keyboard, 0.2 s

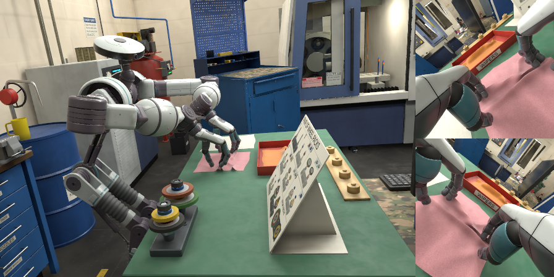R -20 514 1395, 0 100 1, 100 0 -1, 19, tips 21 38 153, 30 77 154, 6 78 154. L 33 516 1572, 0 100 0, -94 0 34, 40, tips 21 -28 153, 30 -88 155, 6 -88 154. Base. Camera 546, -3 28 96, 99 11 0

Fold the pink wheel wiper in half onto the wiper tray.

R> d1 f1 L> f1
